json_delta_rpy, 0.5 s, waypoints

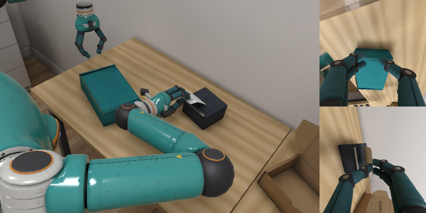R 580 -95 147, 97 4 -24, 24 0 97, 0, tips 0 -7 145, 12 5 146, -12 5 147. L 468 309 131, -2 -18 -98, 99 -13 1, 30, tips 0 24 145, 12 -23 147, -12 -23 147. Base. Camera 68 -528 768, 48 51 -71, 78 -62 8

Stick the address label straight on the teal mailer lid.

{"right": {"position": {"x": -3.2, "y": 89.2, "z": 20.9}, "rotation": {"roll": 0.0, "pitch": -0.3, "yaw": 27.0}, "thumb": {"thumb_x": 0.0, "thumb_y": 17.9, "thumb_z": -9.8}, "index": {"index_x": 0.0, "index_y": -15.1, "index_z": -7.4}, "middle": {"middle_x": 0.0, "middle_y": -16.5, "middle_z": -8.6}}, "left": {"rotation": {"roll": 0.0, "pitch": -0.1, "yaw": 0.0}, "grip": 0.23, "thumb": {"thumb_x": 0.0, "thumb_y": -0.5, "thumb_z": 0.4}, "index": {"index_x": 0.0, "index_y": -0.4, "index_z": 0.2}, "middle": {"middle_x": 0.0, "middle_y": 0.0, "middle_z": 0.2}}, "base": {"forward": -0.4, "left": 0.4, "turn_left": 0.0}}
